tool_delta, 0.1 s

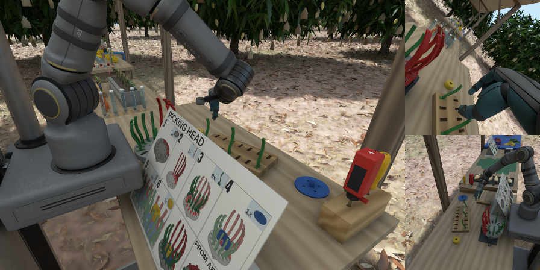R 32 254 644, -6 94 33, -17 -34 93, 15, tips 13 20 104, 12 59 106, 6 36 62. Base. Camera 479, 0 46 89, 100 0 0

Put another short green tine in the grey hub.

R455482510501487539499t500500500i500500500m500500500 B500500500
